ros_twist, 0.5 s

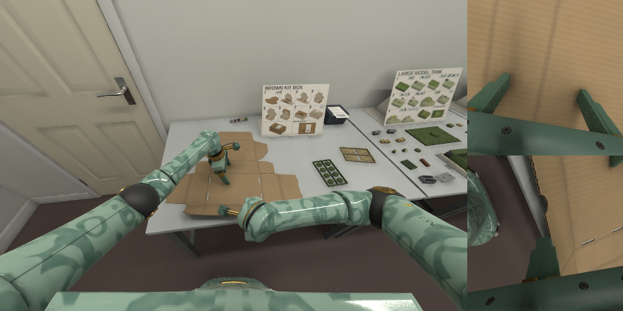R 324 -55 857, 33 -1 -94, 94 0 33, 0. L 544 28 817, -1 -31 -95, -100 2 0, 96. Base. Head 0 49. Camera 131 0 1400, 66 0 -75, 0 -100 0

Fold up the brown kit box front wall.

right_twist: {linear: {x: 0.092, y: -0.007, z: 0.036}, angular: {x: 0.04, y: 0.45, z: 0.01}}
right_gripper: {position: 0.000}
left_twist: {linear: {x: 0.000, y: 0.000, z: 0.000}, angular: {x: 0.00, y: 0.00, z: 0.00}}
left_gripper: {position: 0.096}
cmd_vel: {linear: {x: 0.000, y: 0.000}, angular: {z: 0.000}}
head: {pan: 0.00, tilt: 0.00}
